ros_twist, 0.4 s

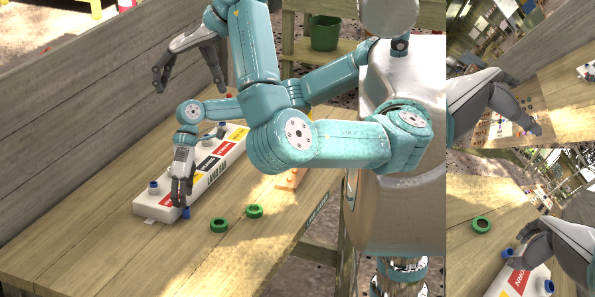R 563 -67 65, 0 0 -100, 14 99 0, 45, tips 15 17 124, 23 77 125, 7 77 125. L 458 250 530, 0 0 -100, -100 0 0, 96, tips 15 12 123, 21 -106 124, 4 -106 125. Base. Camera 180 1476 1087, 15 -86 -48, -99 -16 -2

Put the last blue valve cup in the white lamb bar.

right_twist: {linear: {x: 0.000, y: 0.001, z: -0.038}, angular: {x: 0.00, y: 0.00, z: 0.00}}
right_gripper: {position: 0.033}
right_thumb: {thumb_x: 0.000, thumb_y: 0.017, thumb_z: 0.000}
right_index: {index_x: 0.001, index_y: -0.012, index_z: 0.000}
right_middle: {middle_x: 0.000, middle_y: -0.016, middle_z: 0.000}
left_twist: {linear: {x: 0.000, y: 0.000, z: 0.000}, angular: {x: 0.00, y: 0.00, z: 0.00}}
left_gripper: {position: 0.096}
left_thumb: {thumb_x: 0.000, thumb_y: 0.000, thumb_z: 0.000}
left_index: {index_x: 0.000, index_y: 0.000, index_z: 0.000}
left_middle: {middle_x: 0.000, middle_y: 0.000, middle_z: 0.000}
cmd_vel: {linear: {x: 0.000, y: 0.000}, angular: {z: 0.000}}
